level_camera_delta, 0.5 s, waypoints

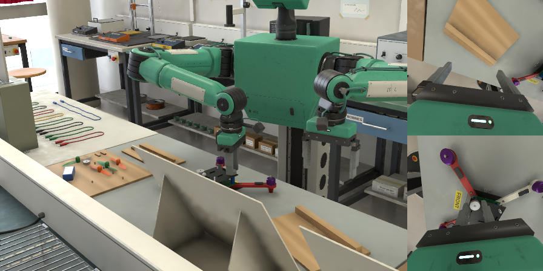R 63 602 1403, 0 100 0, -41 0 -91, 30. L 294 509 1171, 0 100 0, -79 0 61, 110. Base. Camera 680, -1 33 94, 100 4 0

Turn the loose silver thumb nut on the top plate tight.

R499491501500426500500 L500500500
